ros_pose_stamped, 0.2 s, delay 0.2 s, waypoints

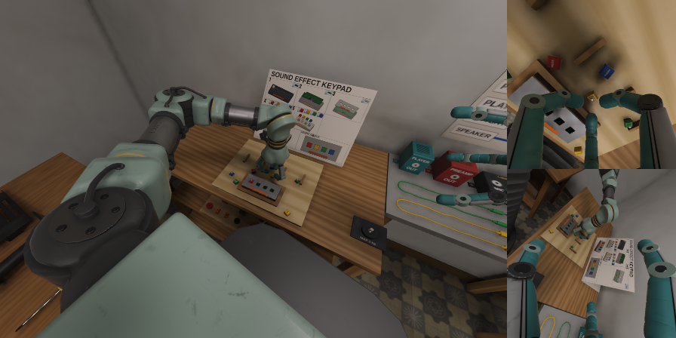R 479 -107 341, 6 87 -49, 90 16 39, 142, tips 0 -82 147, 71 41 147, -71 41 147. L 476 247 38, 1 0 -100, 100 5 1, 26, tips 0 21 132, 18 -10 133, -18 -10 133. Base. Camera 88 47 570, 51 39 -76, 60 -80 0
right_pose: {position: {x: 0.4789, y: -0.1070, z: 0.3407}, orientation: {x: -0.477, y: -0.720, z: -0.439, w: 0.248}}
right_gripper: {position: 0.1421}
right_thumb: {thumb_x: 0.0000, thumb_y: -0.0818, thumb_z: 0.1467}
right_index: {index_x: 0.0707, index_y: 0.0408, index_z: 0.1467}
right_middle: {middle_x: -0.0707, middle_y: 0.0408, middle_z: 0.1467}
left_pose: {position: {x: 0.4758, y: 0.2474, z: 0.0377}, orientation: {x: 0.689, y: 0.725, z: 0.005, w: 0.003}}
left_gripper: {position: 0.0257}
left_thumb: {thumb_x: 0.0000, thumb_y: 0.0210, thumb_z: 0.1324}
left_index: {index_x: 0.0180, index_y: -0.0103, index_z: 0.1328}
left_middle: {middle_x: -0.0179, middle_y: -0.0104, middle_z: 0.1327}
base: {forward: 0.0000, left: 0.0000, turn_left: 0.000}

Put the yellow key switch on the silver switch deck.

right_pose: {position: {x: 0.4784, y: -0.1070, z: 0.3410}, orientation: {x: -0.476, y: -0.721, z: -0.437, w: 0.249}}
left_pose: {position: {x: 0.4756, y: 0.2471, z: 0.0363}, orientation: {x: 0.692, y: 0.722, z: 0.008, w: 0.001}}
left_thumb: {thumb_x: 0.0000, thumb_y: 0.0213, thumb_z: 0.1326}
left_index: {index_x: 0.0186, index_y: -0.0105, index_z: 0.1331}
left_middle: {middle_x: -0.0185, middle_y: -0.0106, middle_z: 0.1330}
base: {forward: -0.0001, left: -0.0007, turn_left: 0.000}
